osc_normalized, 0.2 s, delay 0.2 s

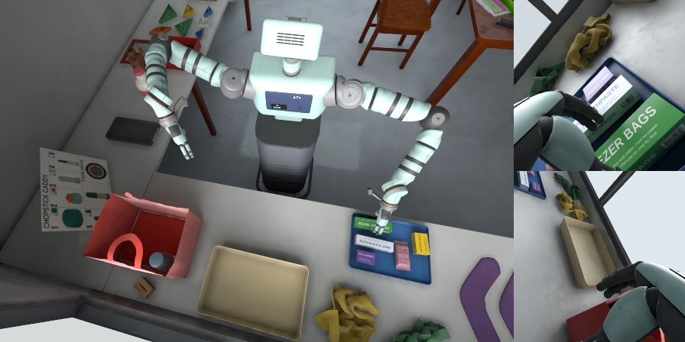R 373 -352 383, 0 0 -100, 84 54 0, 73, tips 13 -4 105, 18 82 106, 4 82 105. L 465 441 63, 0 0 -100, -100 1 0, 60, tips 13 -3 105, 18 -75 106, 4 -75 105. Base. Camera 784 53 1183, -40 -14 -91, -18 98 -7

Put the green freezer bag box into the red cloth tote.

[0.000, 0.000, 0.000, 0.000, 0.000, 0.000, -0.80, 0.000, 0.000, 0.000, 0.000, 0.000, 0.000, 0.000, 0.000, 0.000, 0.000, 0.000, -0.038, 0.000, 0.000, 0.000, -0.19, 0.000, -0.013, 0.000, 0.000, 0.014, 0.000, 0.000, 0.017, 0.000, 0.000, 0.000, 0.000]
